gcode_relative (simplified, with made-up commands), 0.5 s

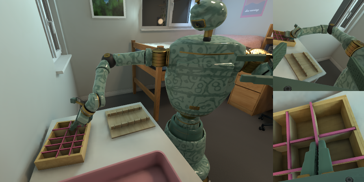R 484 -633 57, 31 -63 -71, -90 -44 0, 3. L 431 51 409, -19 -98 -7, -95 16 28, 110. Base. Camera 892 -161 520, -86 -25 -44, -27 96 -1

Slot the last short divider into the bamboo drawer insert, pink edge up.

T1 G91 G1 X-0.1 Y-0.1 Z-12.1 A0.0 B0.0 C0.0 S0.0
